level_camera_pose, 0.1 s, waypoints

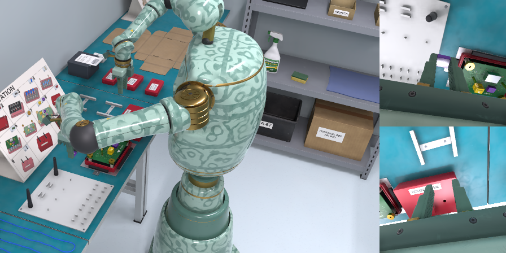R -183 1096 1646, 0 100 1, 31 -1 95, 32. L -315 1123 1247, -1 100 0, 29 0 96, 21. Base. Camera 1226, 6 61 79, 100 -10 0
R454774661500600501531499595032 L421781562499600500529500596021 B500500500

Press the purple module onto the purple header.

R454774662500600501531499595032 L433781573500600500531500595011
